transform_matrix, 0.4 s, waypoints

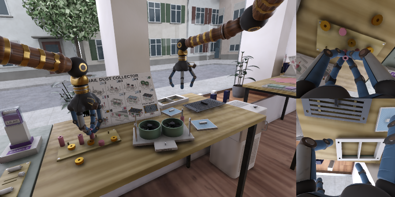R 779 -516 134, 0 0 -100, 68 73 0, 111, tips 0 -65 179, 146 0 158, 0 66 179, -146 0 158. L 644 175 57, 0 0 -100, -86 51 0, 14, tips 0 17 178, 18 1 178, 1 -16 178, -15 0 179. Base. Camera 8 219 378, 83 -47 -31, -51 -86 -6
right matrix: -0.730 0.684 0.000 0.779 0.684 0.730 0.002 -0.516 0.001 0.001 -1.000 0.134; gripper: 0.111; thumb: 0.000 -0.065 0.179; index: 0.146 0.000 0.158; middle: 0.000 0.066 0.179; ring: -0.146 0.000 0.158
left matrix: -0.511 -0.859 0.004 0.644 -0.859 0.511 -0.002 0.175 0.000 -0.004 -1.000 0.057; gripper: 0.014; thumb: 0.000 0.017 0.178; index: 0.018 0.001 0.178; middle: 0.001 -0.016 0.178; ring: -0.015 0.000 0.179
base: 0.000 0.000 0.000

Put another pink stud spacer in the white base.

right gripper: 0.112; index: 0.146 0.000 0.157
left matrix: -0.511 -0.859 -0.004 0.630 -0.859 0.511 0.000 0.161 0.002 0.003 -1.000 0.111; gripper: 0.000; thumb: 0.000 0.011 0.175; index: 0.009 0.000 0.173; middle: 0.000 -0.008 0.174; ring: -0.005 0.001 0.174
